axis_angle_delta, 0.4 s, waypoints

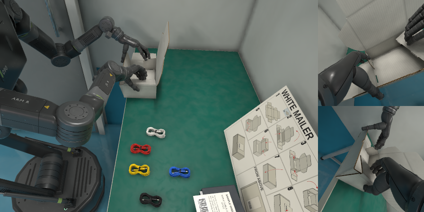R 521 113 871, 53 3 -85, 24 95 18, 52, tips 16 14 124, 19 85 125, 3 77 125, -13 72 121, -27 75 109. L 515 314 870, 14 -22 -97, -98 9 -16, 96, tips 15 22 119, 21 -105 124, 6 -123 121, -13 -107 122, -28 -104 102. Base. Camera 487 -681 1533, 12 69 -71, 99 -13 4

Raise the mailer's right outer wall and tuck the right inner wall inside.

right position: -0.5 -0.9 -3.2; rotation: -0.97 -0.11 0.21 4.7; gripper: 3.7; thumb: -0.1 0.8 -0.1; index: 0.2 -1.1 -0.1; middle: 0.0 -0.2 0.0; ring: 0.0 -0.1 0.0; little: 0.0 0.0 0.0
left position: -0.2 0.0 -0.6; rotation: -0.01 1.00 -0.02 1.8; thumb: 0.0 -0.2 0.1; index: 0.0 -0.2 0.0; middle: -0.1 1.2 0.4; ring: 0.0 0.0 0.0; little: 0.0 0.0 0.0
base: 0.1 0.0 0.0
